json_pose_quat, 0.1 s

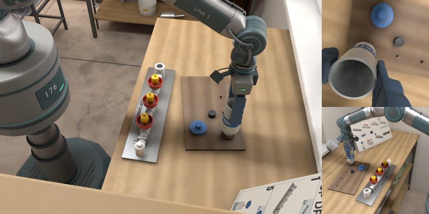R 769 77 125, 1 -1 -100, -26 97 -1, 60. Base. Camera 763 -561 795, -22 62 -75, 94 33 0
{"arm": {"position": [0.769, 0.077, 0.125], "rotation": [0.004, -0.132, 0.991, -0.004], "gripper": 0.060}, "base": [0.000, 0.000, 0.000]}

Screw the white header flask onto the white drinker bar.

{"arm": {"position": [0.769, 0.077, 0.139], "rotation": [0.004, -0.133, 0.991, -0.003], "gripper": 0.050}}
